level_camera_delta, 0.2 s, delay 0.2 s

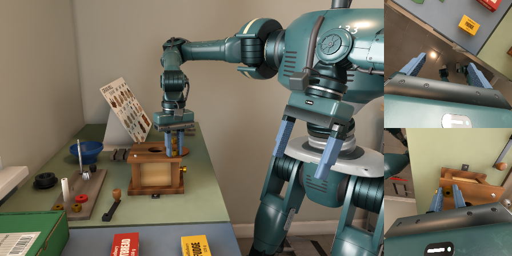R -53 314 836, 0 100 0, -90 0 -43, 23. L 198 212 513, -29 95 -12, -39 0 92, 102. Base. Camera 444, 0 28 96, 100 0 0

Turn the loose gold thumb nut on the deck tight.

R499500501499609500490 L500500500 B500500500
